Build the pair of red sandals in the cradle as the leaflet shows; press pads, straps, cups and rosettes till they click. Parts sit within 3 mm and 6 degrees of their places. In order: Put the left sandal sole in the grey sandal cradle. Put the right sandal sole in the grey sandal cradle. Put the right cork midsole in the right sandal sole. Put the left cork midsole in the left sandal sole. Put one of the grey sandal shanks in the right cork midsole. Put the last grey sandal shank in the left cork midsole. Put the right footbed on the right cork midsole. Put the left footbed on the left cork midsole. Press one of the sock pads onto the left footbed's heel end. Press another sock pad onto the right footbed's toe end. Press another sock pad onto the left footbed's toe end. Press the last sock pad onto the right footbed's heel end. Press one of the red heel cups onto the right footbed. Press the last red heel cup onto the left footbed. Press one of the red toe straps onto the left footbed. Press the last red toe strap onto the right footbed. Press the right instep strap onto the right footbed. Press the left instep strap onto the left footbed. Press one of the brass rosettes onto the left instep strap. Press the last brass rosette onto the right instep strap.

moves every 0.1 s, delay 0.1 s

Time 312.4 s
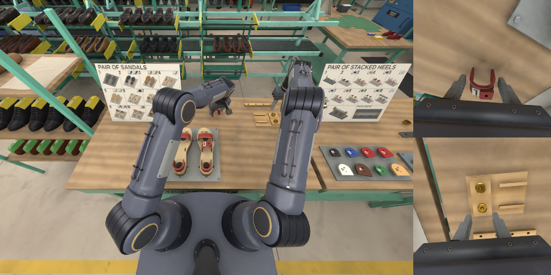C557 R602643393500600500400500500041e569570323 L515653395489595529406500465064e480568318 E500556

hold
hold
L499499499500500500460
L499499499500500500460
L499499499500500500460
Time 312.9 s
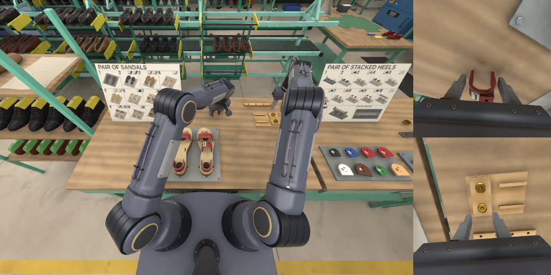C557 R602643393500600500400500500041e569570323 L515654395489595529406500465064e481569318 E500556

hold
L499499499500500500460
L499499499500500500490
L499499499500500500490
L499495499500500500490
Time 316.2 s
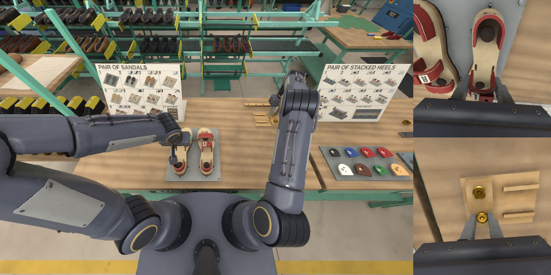C557 R602654392500600499400500501023e569574325 L472639330500595531400500500047e431534266 E500556

R499482499 L498505499
R499477499 L498503499
R500480499
R500487498
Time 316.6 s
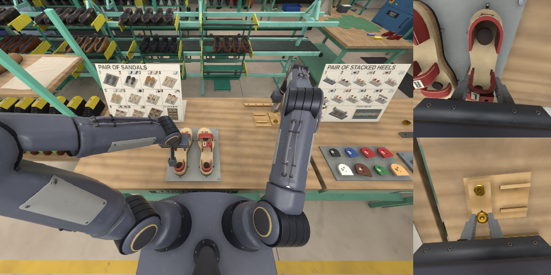C557 R602647392500600500400500501023e569571323 L471641330500595531400500500047e432534267 E500556

R500493499
hold
hold
hold
hold
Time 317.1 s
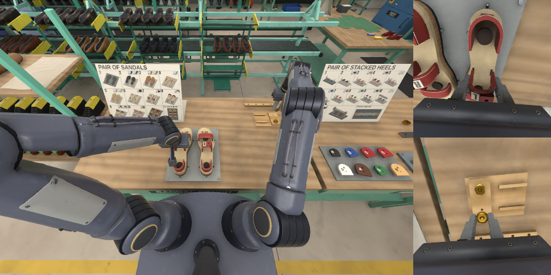C557 R602645392500600499400500501023e569571323 L471641330500595531400500500047e432534267 E500556

hold
L500502499
L500504500500501500500
L499506500
L499507499
L500507498
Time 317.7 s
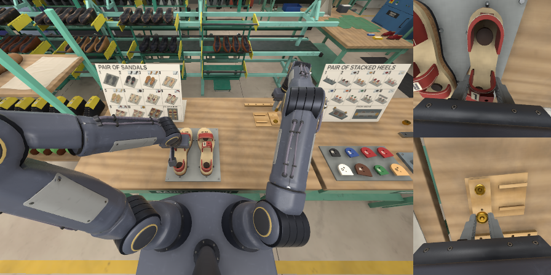C557 R602645392500600500400500501023e569571323 L471643330500595531400500501047e433534269 E500556

L500507498
hold
hold
hold
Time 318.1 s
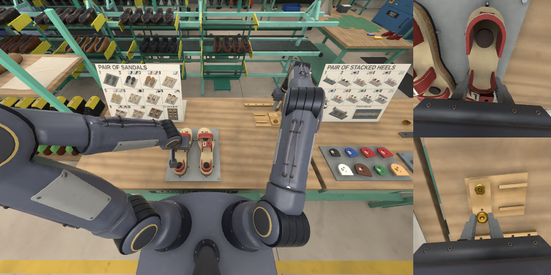C557 R602645392500600500400500501023e569571323 L471645330500595531400500501047e434534271 E500556

L499500498
L499498499
L499497499
hold
L500498499
hold
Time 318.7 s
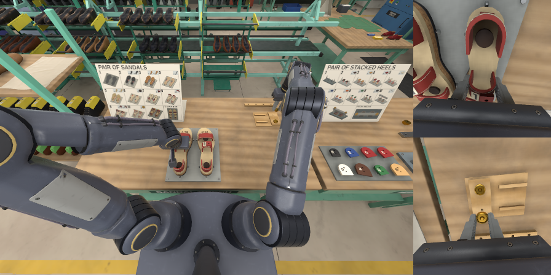C557 R602645392500600499400500501023e569571323 L471645330500595531400500501047e434534270 E500556

hold
L500499499500500499516
L500500499
L500500499501500500500
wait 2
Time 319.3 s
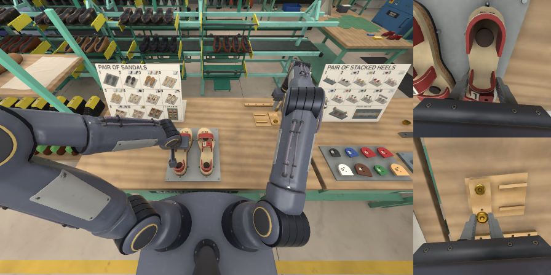C557 R602645392500600500400500501023e569571323 L471645330501595531400500501061e434534270 E500556

hold
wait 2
R494498496 L500494499
R487496493 L500487499
R476493488e481482490 L499480498
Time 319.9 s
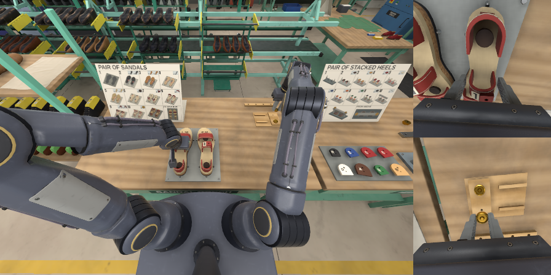C557 R601645392499600499400499501023e569570322 L471644330500595531400500501063e433534270 E500556

R466492483 L498477498499500500500
R457491479 L492474496498500500500
R454491477 L483475492496500500500
R453491477 L471478488494500500500
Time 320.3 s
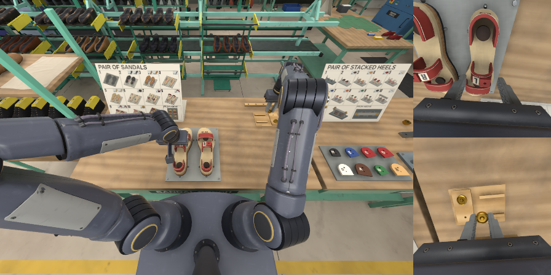C557 R587642385500600500400500501023e559559316 L469634329500596530400500501063e428534262 E500556

R452491477 L460482483491500500500
R453492477500500500500 L454485480490500500500
R453492476e477483477 L452488479489500500500
R452491476 L451490478489500501500
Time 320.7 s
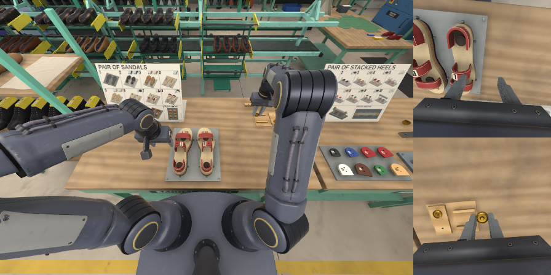C557 R567638376500600500400500501023e550548306 L454626323501598518400501501063e419537249 E500556

R453491477 L453494479490500501500
R454492477 L460498483492499501500
R453492477 L468502486494499501500
R452492476 L477505490496500501500
